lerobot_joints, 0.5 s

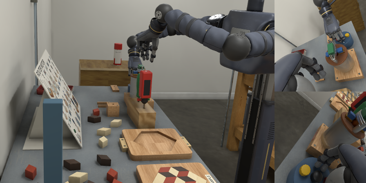R joints 63 74 -78 97 115 -58 -67, 463 -327 73, 0 0 -100, 22 98 0, 32, tips 15 23 124, 24 70 126, 6 70 125, -10 40 66, -21 39 60. L joints 85 18 -70 83 94 -72 -18, 542 -52 258, 0 0 -100, -15 99 0, 29, tips 15 -25 125, 24 -69 126, 6 -69 126, -10 -40 66, -21 -39 60. Torso joints 748. Base. Camera 1147 1190 509, -40 -87 -28, -92 39 7
{"right_j1.pos": 63.0, "right_j2.pos": 73.7, "right_j3.pos": -78.1, "right_j4.pos": 97.3, "right_j5.pos": 115.4, "right_j6.pos": -58.3, "right_j7.pos": -67.3, "right_grip.pos": 33, "right_thumb_x.pos": 15.2, "right_thumb_y.pos": 23.2, "right_thumb_z.pos": 124.1, "right_index_x.pos": 24.1, "right_index_y.pos": 70.4, "right_index_z.pos": 125.5, "right_middle_x.pos": 6.4, "right_middle_y.pos": 70.0, "right_middle_z.pos": 125.1, "right_ring_x.pos": -9.7, "right_ring_y.pos": 40.4, "right_ring_z.pos": 65.8, "right_little_x.pos": -21.1, "right_little_y.pos": 38.7, "right_little_z.pos": 59.5, "left_j1.pos": 84.6, "left_j2.pos": 18.0, "left_j3.pos": -70.4, "left_j4.pos": 83.1, "left_j5.pos": 94.1, "left_j6.pos": -72.1, "left_j7.pos": -18.3, "left_grip.pos": 31, "left_thumb_x.pos": 15.2, "left_thumb_y.pos": -24.5, "left_thumb_z.pos": 124.6, "left_index_x.pos": 24.1, "left_index_y.pos": -68.9, "left_index_z.pos": 125.7, "left_middle_x.pos": 6.1, "left_middle_y.pos": -69.1, "left_middle_z.pos": 125.6, "left_ring_x.pos": -9.9, "left_ring_y.pos": -40.1, "left_ring_z.pos": 66.4, "left_little_x.pos": -21.3, "left_little_y.pos": -39.1, "left_little_z.pos": 59.8, "t1.pos": 747.7, "forward.pos": 0.0, "left.pos": 0.0, "turn_left.pos": 0.0}

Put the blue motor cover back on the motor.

{"right_j1.pos": 62.8, "right_j2.pos": 73.7, "right_j3.pos": -78.1, "right_j4.pos": 97.3, "right_j5.pos": 115.3, "right_j6.pos": -58.0, "right_j7.pos": -67.4, "right_grip.pos": 24, "right_thumb_x.pos": 15.2, "right_thumb_y.pos": 27.2, "right_thumb_z.pos": 124.1, "right_index_x.pos": 24.1, "right_index_y.pos": 64.4, "right_index_z.pos": 125.5, "right_middle_x.pos": 6.4, "right_middle_y.pos": 65.0, "right_middle_z.pos": 125.1, "right_ring_x.pos": -9.8, "right_ring_y.pos": 40.5, "right_ring_z.pos": 66.0, "right_little_x.pos": -20.9, "right_little_y.pos": 39.4, "right_little_z.pos": 59.7, "left_j1.pos": 84.6, "left_j2.pos": 18.0, "left_j3.pos": -70.4, "left_j4.pos": 83.1, "left_j5.pos": 94.1, "left_j6.pos": -72.1, "left_j7.pos": -18.3, "left_grip.pos": 30, "left_thumb_x.pos": 15.1, "left_thumb_y.pos": -24.9, "left_thumb_z.pos": 124.3, "left_index_x.pos": 24.1, "left_index_y.pos": -69.1, "left_index_z.pos": 125.7, "left_middle_x.pos": 6.0, "left_middle_y.pos": -69.0, "left_middle_z.pos": 125.7, "left_ring_x.pos": -10.0, "left_ring_y.pos": -40.1, "left_ring_z.pos": 66.4, "left_little_x.pos": -20.6, "left_little_y.pos": -38.7, "left_little_z.pos": 59.8, "t1.pos": 747.7, "forward.pos": 0.1, "left.pos": 0.0, "turn_left.pos": 0.0}
